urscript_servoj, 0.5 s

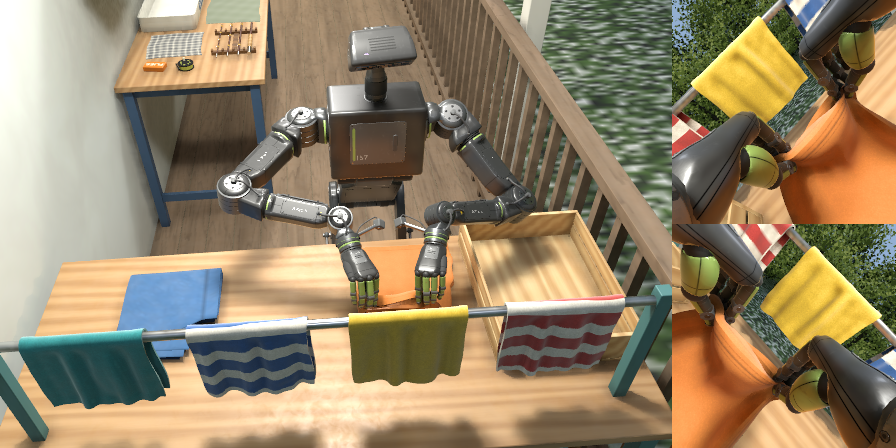R joints 83 39 -95 113 20 -59 75, 563 -64 947, 43 7 -90, 84 34 43, 0, tips 16 38 124, 22 52 126, 4 51 126, -12 46 122, -28 49 109. L joints 53 34 -58 114 17 -67 47, 558 70 943, 42 -7 -90, -84 34 -42, 0, tips 17 -36 125, 22 -53 127, 2 -50 127, -13 -47 122, -28 -49 109. Torso joints 392. Base. Camera 1585 -171 2119, -75 2 -66, 5 100 -3
servoj([1.4541, 0.6799, -1.6604, 1.9766, 0.3435, -1.0219, 1.3019]) # right
rq_move(255) # right
set_thumb([0.016, 0.038, 0.124]) # right
set_index([0.022, 0.052, 0.126]) # right
set_middle([0.004, 0.051, 0.126]) # right
set_ring([-0.012, 0.046, 0.122]) # right
set_little([-0.028, 0.049, 0.109]) # right
servoj([0.9179, 0.6013, -1.0175, 1.9976, 0.3029, -1.1695, 0.8146]) # left
rq_move(254) # left
set_thumb([0.017, -0.036, 0.125]) # left
set_index([0.022, -0.053, 0.127]) # left
set_middle([0.002, -0.050, 0.127]) # left
set_ring([-0.013, -0.047, 0.122]) # left
set_little([-0.028, -0.049, 0.109]) # left
set_torso([0.392])
set_base([0.000, 0.000, 0.0000])

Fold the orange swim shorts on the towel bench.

servoj([1.4551, 0.6832, -1.6596, 1.9869, 0.3410, -1.0291, 1.3043]) # right
set_thumb([0.020, 0.075, 0.105]) # right
set_index([0.018, 0.026, 0.114]) # right
set_middle([0.005, 0.041, 0.119]) # right
set_little([-0.028, 0.050, 0.109]) # right
servoj([0.9139, 0.6049, -1.0153, 2.0092, 0.2969, -1.1722, 0.8193]) # left
rq_move(255) # left
set_thumb([0.020, -0.076, 0.104]) # left
set_index([0.019, -0.027, 0.114]) # left
set_middle([0.005, -0.036, 0.119]) # left
set_base([-0.092, 0.000, 0.0029])
